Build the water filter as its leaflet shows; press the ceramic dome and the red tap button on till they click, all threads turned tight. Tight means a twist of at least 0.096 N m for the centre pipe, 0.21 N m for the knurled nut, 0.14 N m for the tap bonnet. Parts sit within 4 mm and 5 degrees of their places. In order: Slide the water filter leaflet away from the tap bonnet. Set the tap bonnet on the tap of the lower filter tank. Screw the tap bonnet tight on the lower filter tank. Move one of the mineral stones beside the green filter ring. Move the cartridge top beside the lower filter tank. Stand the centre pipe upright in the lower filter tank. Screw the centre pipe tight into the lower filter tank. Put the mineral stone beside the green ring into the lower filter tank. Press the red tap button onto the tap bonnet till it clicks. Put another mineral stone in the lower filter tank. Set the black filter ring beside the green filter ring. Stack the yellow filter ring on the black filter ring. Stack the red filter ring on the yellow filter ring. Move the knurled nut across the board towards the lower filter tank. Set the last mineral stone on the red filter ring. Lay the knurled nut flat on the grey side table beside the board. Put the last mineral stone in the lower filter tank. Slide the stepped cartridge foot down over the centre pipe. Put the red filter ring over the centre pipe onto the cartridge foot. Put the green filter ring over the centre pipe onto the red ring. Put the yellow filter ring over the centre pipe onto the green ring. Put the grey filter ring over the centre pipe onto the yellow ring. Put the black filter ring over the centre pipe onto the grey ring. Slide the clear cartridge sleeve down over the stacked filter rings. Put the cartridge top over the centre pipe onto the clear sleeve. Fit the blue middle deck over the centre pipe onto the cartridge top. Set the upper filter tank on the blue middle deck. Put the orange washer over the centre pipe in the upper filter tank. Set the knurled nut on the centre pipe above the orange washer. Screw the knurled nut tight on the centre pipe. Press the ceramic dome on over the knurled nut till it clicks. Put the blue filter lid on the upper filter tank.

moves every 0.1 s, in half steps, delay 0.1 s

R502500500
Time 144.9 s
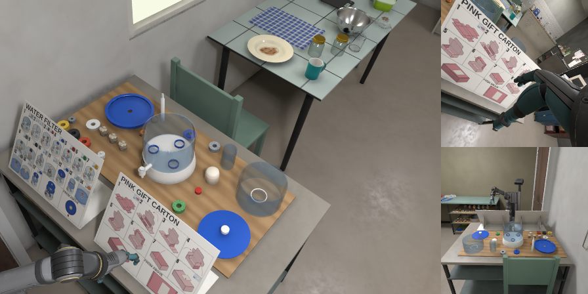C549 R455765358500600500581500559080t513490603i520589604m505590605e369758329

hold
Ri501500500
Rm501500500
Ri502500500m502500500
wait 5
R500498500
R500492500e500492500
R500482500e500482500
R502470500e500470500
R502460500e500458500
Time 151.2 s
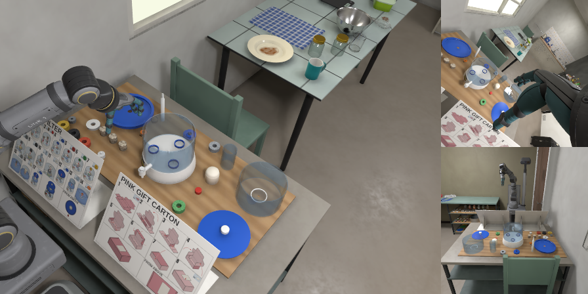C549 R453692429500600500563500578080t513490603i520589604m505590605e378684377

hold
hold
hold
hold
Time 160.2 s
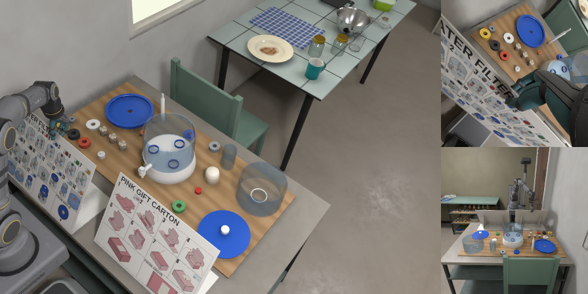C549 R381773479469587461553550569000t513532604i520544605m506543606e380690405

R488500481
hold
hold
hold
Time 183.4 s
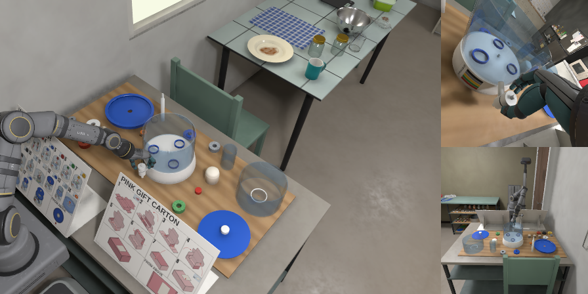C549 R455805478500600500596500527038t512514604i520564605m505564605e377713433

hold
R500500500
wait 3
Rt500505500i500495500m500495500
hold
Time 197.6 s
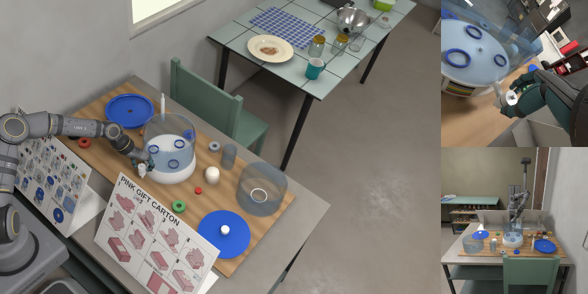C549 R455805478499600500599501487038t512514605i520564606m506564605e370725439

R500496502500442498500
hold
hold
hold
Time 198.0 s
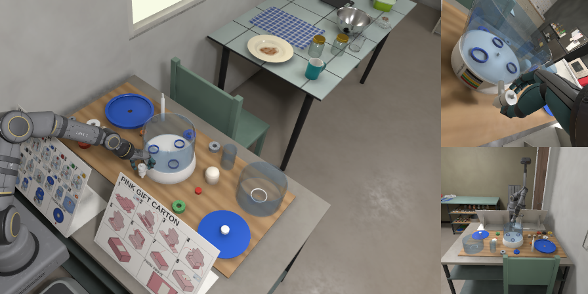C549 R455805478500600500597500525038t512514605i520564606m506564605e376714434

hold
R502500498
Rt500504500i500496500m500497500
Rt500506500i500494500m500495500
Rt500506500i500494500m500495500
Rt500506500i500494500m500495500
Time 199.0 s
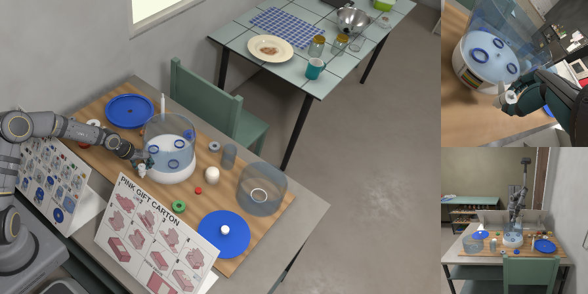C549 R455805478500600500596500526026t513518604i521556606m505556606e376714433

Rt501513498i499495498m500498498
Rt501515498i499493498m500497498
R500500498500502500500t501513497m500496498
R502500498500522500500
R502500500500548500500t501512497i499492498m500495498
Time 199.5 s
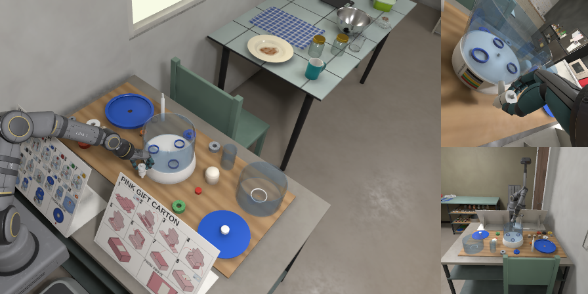C549 R455805478500600500597500526023t513520604i520556606m506556605e376714434

R502498500500578500500
R502498500502602500500t501513497
R502498500500614500500t502515497m499495499
R500498498500620498500t502516496i498492497
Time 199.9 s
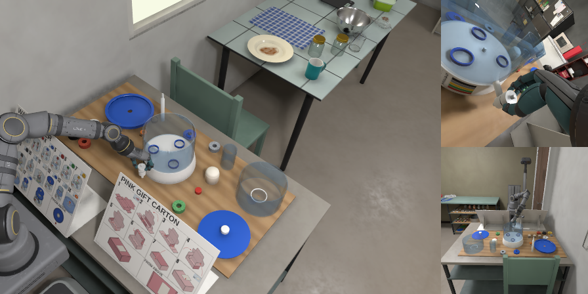C549 R455805478499600500599501486023t512519604i521555606m506555604e370723439

R500500498500622498500t503517495i498492497m499494498
R500500498500620498500t504517496
R500500498500608500500
R500498496498588500500i498491498
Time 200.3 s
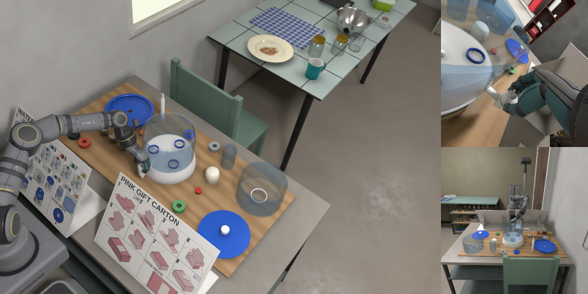C549 R455805478500600501570500429022t511520604i520555605m505555605e375738443

R500498496498558500500
hold
hold
hold
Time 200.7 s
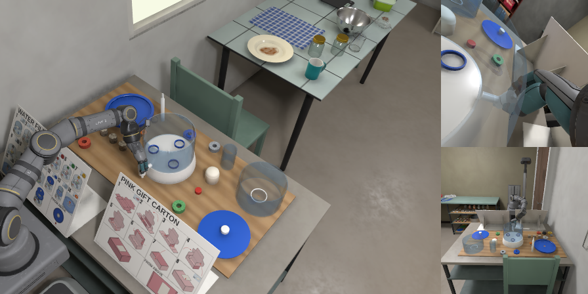C549 R454805478501600500545499411022t512520604i520555606m505555605e388745443

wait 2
Rt501508498i499495499m500497499
R502498498502498502500t499500500i500499500m500499500
Rt500499500i500501500m500501500
R502500500502494502500t500499500i500502500m500502500
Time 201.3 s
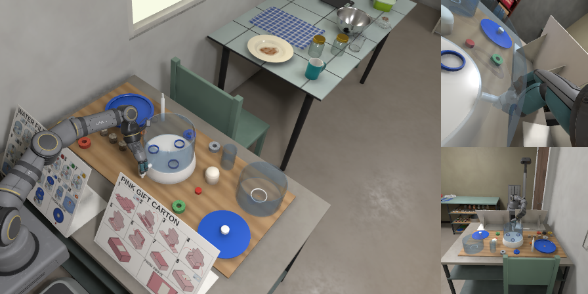C549 R454805477500600500544500410025t512518605i520556606m505555605e389745442

R502500500500476500500t500499500i500503500m500503500
R502500500500452498500t500498500i500503500m500503500
R500500500500424498500t501494500i500508500m500507500e406464507
R500498498500400498500t501496500
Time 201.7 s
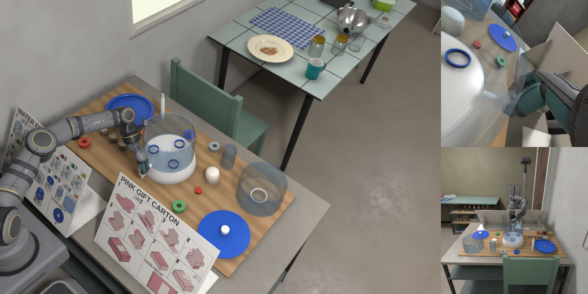C549 R455806478500600500557500418030t512516605i520559606m505559605e385743443

R500498498500386500500t501498500
R502498498500380500500i500501499m501502500
R502500498500378500500t500501500
R502500498500380498500
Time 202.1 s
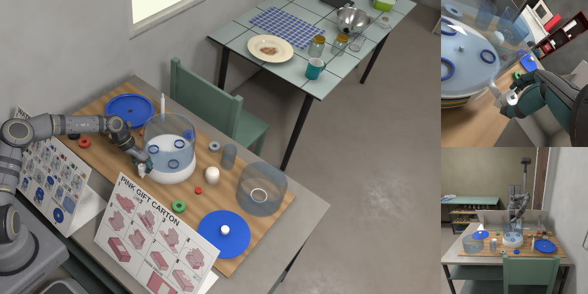C549 R455805478499600501593501463039t513513605i520565605m505564605e370734442

R502500498500394498500
R502498500500412498500
R502496500500442498500
hold
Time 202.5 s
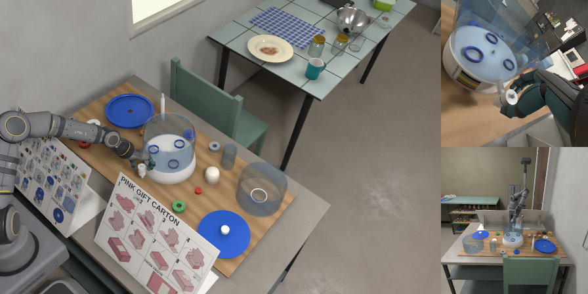C549 R455806478499600500598501518038t513514605i520564605m506564605e372718436

hold
hold
hold
hold
R500500500t500505500i500496500m500495500
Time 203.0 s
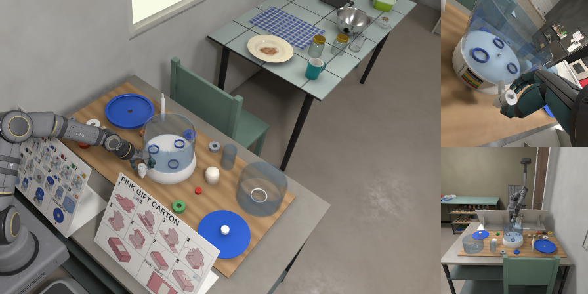C549 R455805478500600500596500527038t513514605i520564605m506564605e376714434

hold
Rt500505500i500496500m500495500
Rt500505500i500496500m500495500
Ri500496500m500495500
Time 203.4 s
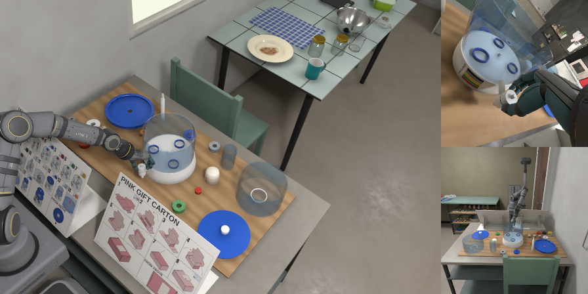C549 R454805478500600500596500527029t513518605i520560605m506559605e376714434

Rt500499500i500496500m500495500
Ri500498500m499500500
Rt500508499m500498499
Rt501515497i499497499m500495498
Rt501519495i499493498m500492497
R502500500500512500500t501517495
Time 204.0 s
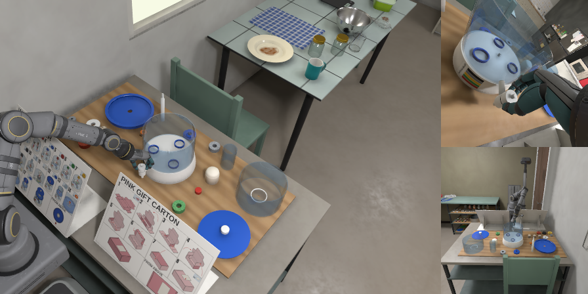C549 R454806478500600500596500527023t513521605i520558605m506556605e376714434

R504500500500534500500i499492498m499491497
R502498500500564500500
R502498500500590500500
R500498500500610500500t502517495
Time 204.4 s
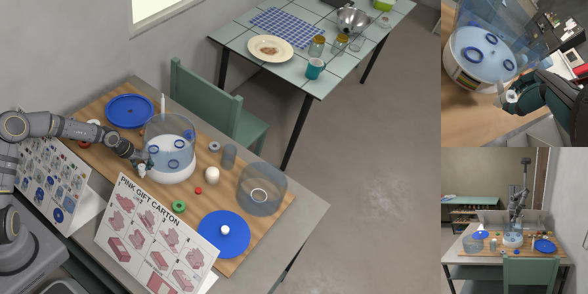C549 R454806478499600500599501513022t512521605i520557605m505555605e372718436

R500498500500618498500
R500498500500622498500
R500498498498622498500
R500500498498614498500
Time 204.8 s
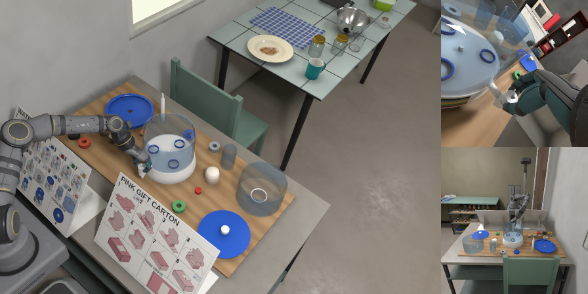C549 R454806478500600501585501448022t512521604i520556605m505555605e370734442

R500500498498600500500
R500498498500574500500
hold
R500498498
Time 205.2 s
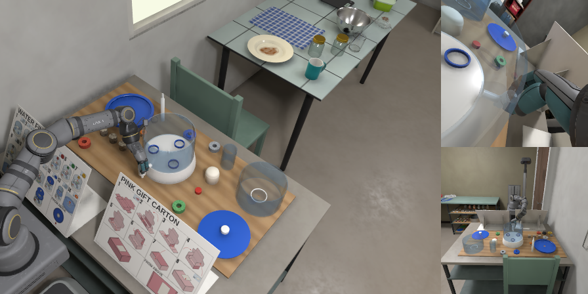C549 R454806478501600500549500413022t512521604i520557605m505556605e385744443

hold
hold
hold
Rt502513497i499494499m500494498
R502498498500498500500t501504499i500498499m500498499
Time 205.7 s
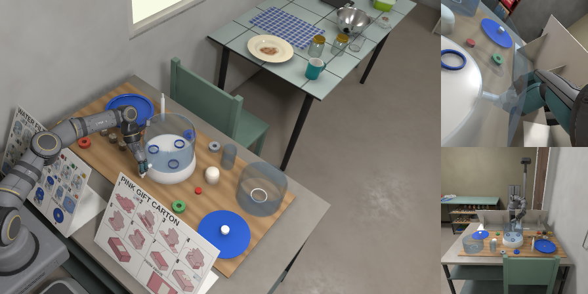C549 R454806478500600500544500410022t512521604i520557605m505556605e388745443

Rt500499500i500501500m500501500
R502498500500494500500t500499500i500501500m500501500
R500500500500476500500t500499500i500502500m500502500
R500500500502454500500t500498500i500503500m500502500
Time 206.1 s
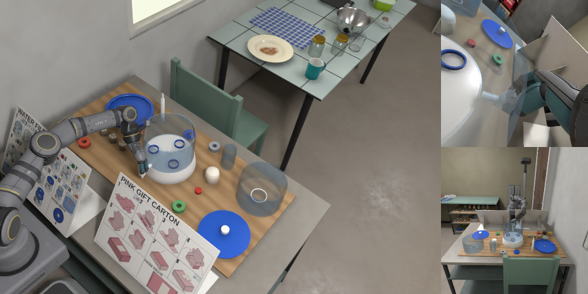C549 R454806478500600500545500411026t512519605i520558605m505557605e388745443

R500500500502424500500t500495500i500506500m500507500
R502500500500402500500t500495500i500505500m500507500e397446496
R502498498500386500500
R502498498498380498500
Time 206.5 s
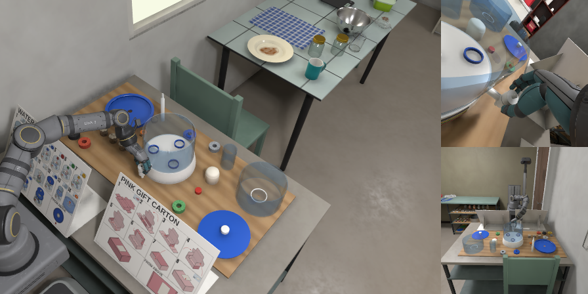C549 R454806478500600501577501436036t512515605i520564605m505564605e377739444

R502498496500378498500
R502500498500380498500
R502500498500394498500
R502498500500412498500m501500500
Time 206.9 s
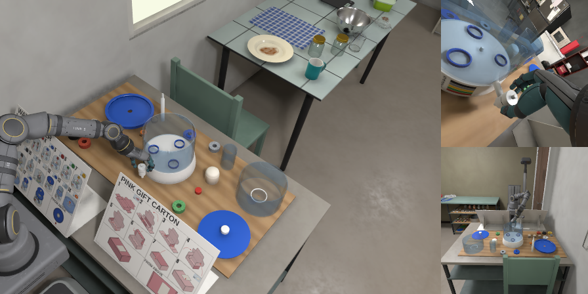C549 R454806478499600500600501495038t512514605i520564605m505565605e369726440

R502496500500442498500
hold
hold
hold
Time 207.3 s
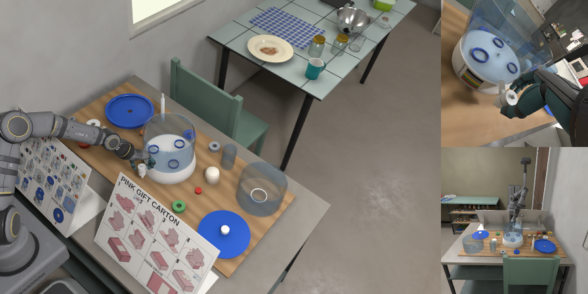C549 R454806478500600500597500525039t512513605i520564605m506565605e375715434

hold
hold
Rt500505500i500496500m500495500
hold
Rt500505500i500496500m500495500
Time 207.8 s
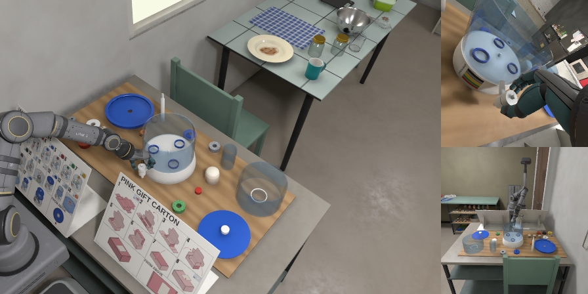C549 R455806478500600500596500527034t512515605i520563605m506563605e376714434

Rt500505500i500496500m500495500
Ri500496500m500495500
Rt500499500i500496500m500495500
Ri500496501m500499500
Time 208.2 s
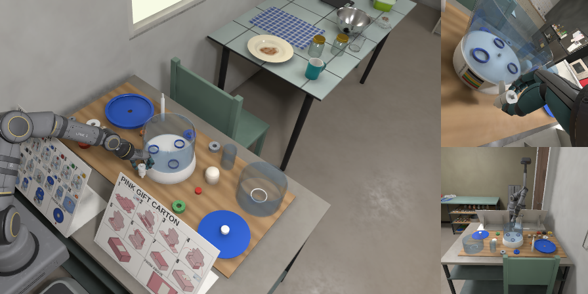C549 R455805478500600500596500527026t512518605i520557605m506557606e376714434

Ri500496500
Rt501508499i499499500m499496499
Rt501514497i499496498m499493497
Rt501514497
Rt501512497i499495498
R502500498500512500500m500493498
R502500498500534500500
R502500500500564500500t500512498
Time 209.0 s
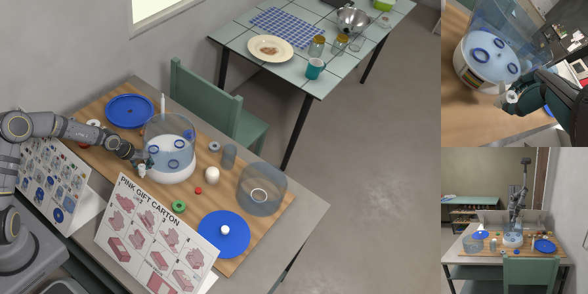C549 R454806478500600500597500526023t513520604i520556605m505556605e375714434

R502498500500592500500
R500498500500610500500t500514497i500494499
R500500500500618498500t501516496m500492497
R500500498500622498500t501517496i499494499
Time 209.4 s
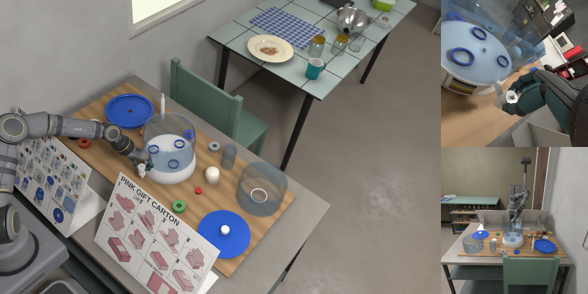C549 R455806478499600500599501485023t512519605i520555605m505556605e369727440

R500500498500622498500t502518495i499494498m500491496
R500500498498614498500
R500500498498598500500
R500500498498574500500
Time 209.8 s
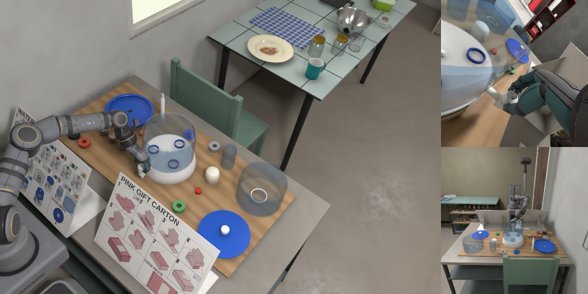C549 R455806478500600501570500429023t511520604i520555605m506556605e377741444

hold
Rt504516495m499489496
hold
hold
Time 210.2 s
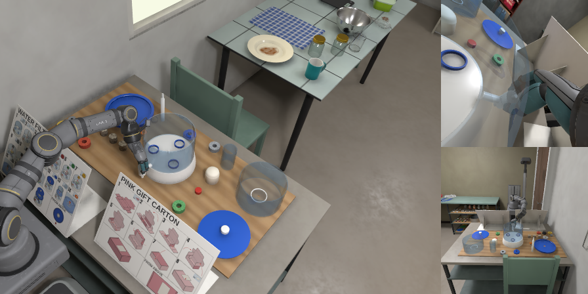C549 R455806478501600500545499411023t511521604i520555605m506557605e389746442

hold
Rt502512498i499495499m499492498
R502498500502498500500t501504499i500498499m500497499
Rt500499500i500501500m500501500
